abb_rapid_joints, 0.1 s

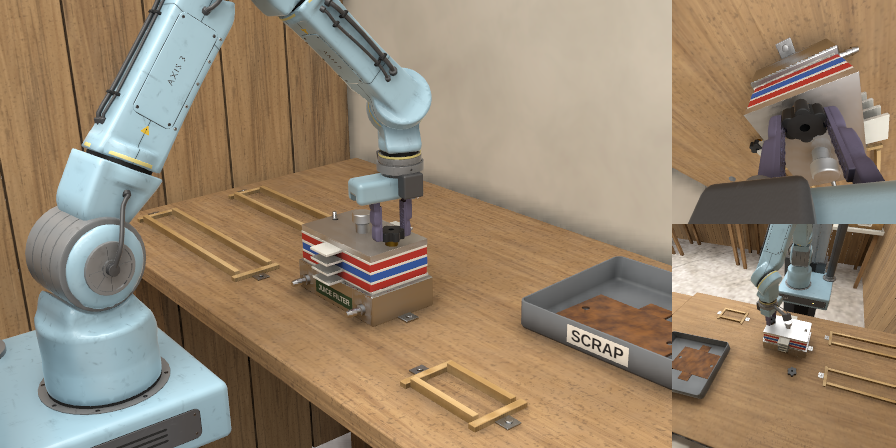R joints -8 31 -13 109 -3 49 77, 537 -19 135, 0 0 -100, -98 19 0, 35. Torso joints 522. Base. Camera -273 -1059 634, 52 78 -35, 82 -57 -5
MoveAbsJ [-7.7,30.5,-13.3,108.9,-2.9,48.6,77.1], vmax, fine, tool0;
g_MoveTo 35.0;
Set_torso [522.3];
Set_base [0.0,0.0,0.0];

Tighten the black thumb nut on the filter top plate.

MoveAbsJ [-11.0,30.6,-18.4,109.6,0.7,48.4,92.1], vmax, fine, tool0;
g_MoveTo 0.0;
